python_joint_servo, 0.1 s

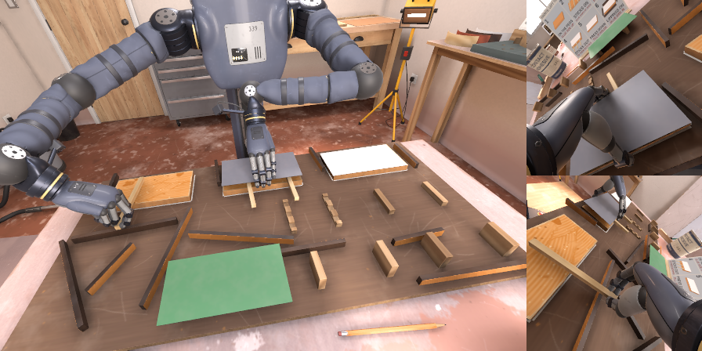R joints 57 58 -57 64 110 -84 -88, 536 -399 67, 0 0 -100, 6 100 0, 6, tips 15 36 123, 23 57 124, 6 56 124, -10 43 55, -22 42 51. L joints 68 13 -99 117 29 -96 101, 405 -45 41, 0 0 -100, -100 7 0, 96, tips 15 20 118, 21 -114 119, 4 -114 121, -12 -113 118, -28 -107 101. Torso joints 634. Base. Camera 974 -116 482, -77 12 -63, 21 98 -6
right.servo_j([0.998, 1.011, -0.989, 1.126, 1.919, -1.469, -1.528])
right.gripper.move(0.006)
right.move_thumb(0.015, 0.036, 0.123)
right.move_index(0.023, 0.057, 0.124)
right.move_middle(0.006, 0.056, 0.124)
right.move_ring(-0.010, 0.043, 0.055)
right.move_little(-0.022, 0.042, 0.051)
left.servo_j([1.189, 0.226, -1.722, 2.047, 0.501, -1.676, 1.768])
left.gripper.move(0.096)
left.move_thumb(0.015, 0.020, 0.118)
left.move_index(0.021, -0.114, 0.119)
left.move_middle(0.004, -0.114, 0.121)
left.move_ring(-0.012, -0.113, 0.118)
left.move_little(-0.028, -0.107, 0.101)
torso.move(0.634)
base.move(0.000, 0.000, 0.000)

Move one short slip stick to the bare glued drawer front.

right.servo_j([0.961, 1.091, -1.009, 1.122, 1.977, -1.461, -1.610])
right.gripper.move(0.000)
right.move_thumb(0.017, 0.060, 0.113)
right.move_index(0.021, 0.046, 0.120)
right.move_middle(0.005, 0.045, 0.118)
right.move_ring(-0.010, 0.043, 0.056)
right.move_little(-0.021, 0.041, 0.051)
left.move_thumb(0.015, 0.018, 0.119)
left.move_index(0.021, -0.111, 0.120)
left.move_middle(0.004, -0.113, 0.121)
